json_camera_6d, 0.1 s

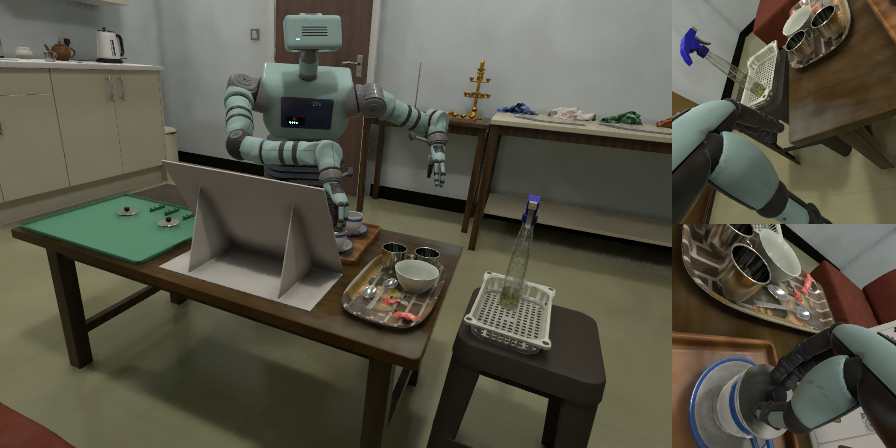R 5 0 1149, -10 93 35, 36 36 -86, 22, tips 13 21 105, 18 55 105, 3 57 106. L 324 -148 1363, -6 93 36, -10 -37 93, 81, tips 13 11 103, 18 -89 104, 3 -89 105. Base. Camera 497, 6 -93 -36
{"right": {"position": [0.005, 0.000, 1.149], "rotation": [0.927, -0.043, 0.372, 0.362, 0.359, -0.860], "gripper": 0.022, "thumb": [0.013, 0.021, 0.105], "index": [0.018, 0.055, 0.105], "middle": [0.003, 0.057, 0.106]}, "left": {"position": [0.324, -0.148, 1.363], "rotation": [-0.994, -0.021, -0.111, -0.096, -0.367, 0.925], "gripper": 0.081, "thumb": [0.013, 0.011, 0.103], "index": [0.018, -0.089, 0.104], "middle": [0.003, -0.089, 0.105]}, "base": [0.000, 0.000, 0.000]}

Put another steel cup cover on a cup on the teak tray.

{"right": {"position": [0.005, 0.000, 1.149], "rotation": [0.927, -0.043, 0.372, 0.362, 0.359, -0.860], "gripper": 0.032, "thumb": [0.013, 0.017, 0.105], "index": [0.018, 0.062, 0.105], "middle": [0.003, 0.061, 0.106]}, "left": {"position": [0.324, -0.148, 1.363], "rotation": [-0.994, -0.020, -0.111, -0.096, -0.366, 0.925], "gripper": 0.081, "thumb": [0.013, 0.010, 0.103], "index": [0.018, -0.089, 0.104], "middle": [0.003, -0.090, 0.105]}, "base": [0.000, 0.000, 0.000]}
